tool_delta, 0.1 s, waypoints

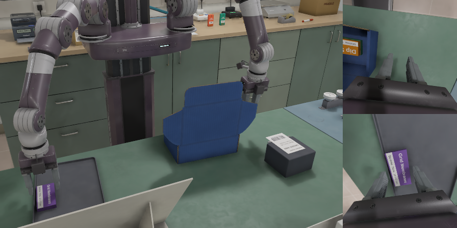R -373 640 753, 0 100 0, 94 0 35, 63. L 305 553 1131, -5 99 15, 94 0 33, 34. Base. Camera 689, 0 46 89, 100 -1 0

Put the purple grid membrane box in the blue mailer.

R498501517500500502500 L500500500500501500500 B500499500
